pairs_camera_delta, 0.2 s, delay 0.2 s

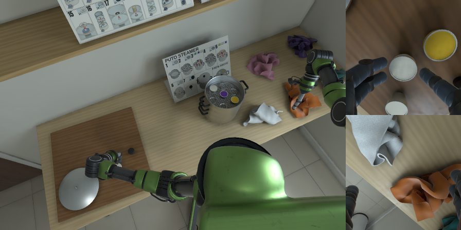R 655 -109 1074, 6 37 93, 21 -91 35, 126, tips 0 -75 146, 12 74 147, -12 74 147. L -305 276 1076, 2 50 86, 38 -80 46, 45, tips 0 31 146, 12 -30 147, -12 -30 146. Base. Camera 1131, -5 -43 -90

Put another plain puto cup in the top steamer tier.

R: position x=+0 y=+0 z=+0 | L: position x=+2 y=+10 z=+19 rotation rx=+0.2 ry=-0.3 rz=-0.1 grip=-1 thumb thumb_x=+0 thumb_y=+0 thumb_z=+0 index index_x=+0 index_y=+0 index_z=+0 middle middle_x=+0 middle_y=+0 middle_z=+0 | base forward=+0 left=+0 turn_left=+0.0
